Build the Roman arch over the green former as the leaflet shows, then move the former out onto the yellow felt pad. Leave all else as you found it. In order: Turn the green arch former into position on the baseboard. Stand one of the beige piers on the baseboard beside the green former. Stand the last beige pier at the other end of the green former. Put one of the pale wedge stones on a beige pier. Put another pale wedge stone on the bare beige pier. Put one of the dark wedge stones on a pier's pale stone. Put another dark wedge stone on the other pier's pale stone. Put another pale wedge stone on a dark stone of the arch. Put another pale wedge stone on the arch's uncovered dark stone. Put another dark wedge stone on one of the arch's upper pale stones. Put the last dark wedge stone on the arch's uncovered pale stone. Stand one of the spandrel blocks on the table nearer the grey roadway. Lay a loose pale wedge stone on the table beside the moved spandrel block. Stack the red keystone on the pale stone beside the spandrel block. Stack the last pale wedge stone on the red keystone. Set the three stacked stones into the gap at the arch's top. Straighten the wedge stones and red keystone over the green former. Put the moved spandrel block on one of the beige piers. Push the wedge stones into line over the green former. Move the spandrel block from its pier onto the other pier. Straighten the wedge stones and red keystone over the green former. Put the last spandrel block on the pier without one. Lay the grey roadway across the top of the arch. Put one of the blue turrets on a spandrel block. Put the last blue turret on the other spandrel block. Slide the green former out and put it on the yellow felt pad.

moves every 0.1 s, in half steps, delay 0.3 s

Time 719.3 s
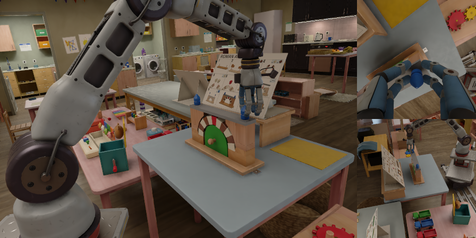C518 R559559448501600500499500400020t519482647i518518647m482520647r482481647e482471399

Rt500490500i500511500m500484491r500516491
Rt500489500i500511500m500490493r500510493
Ri500508500m500493495r500507495
Rm500496496r500505496
Rm500498498r500502498
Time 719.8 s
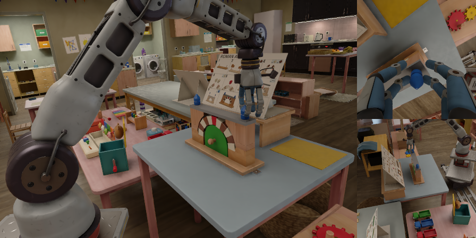C518 R559559448501600500499500400045t519469647i518530647m482520644r482480644e482471399

Rm500501500r500500499
R500498500m500503501r500497501
R500492500m500505502r500495502
R500476500503500497500m500507503r500492503
R496460501509498490500m500510503r500490503
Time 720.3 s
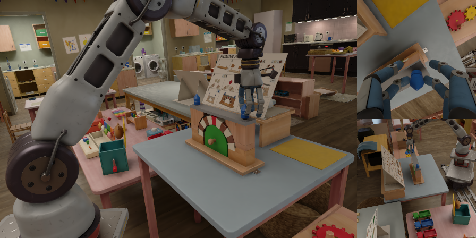C518 R559559448501600500499500400053t519465647i518534647m482522643r482478642e482471399

R487446500518494482500m500509502r500491502
R474442505523490478500
R452448513527488475500
R432464523527484475500
R416484529527482475500
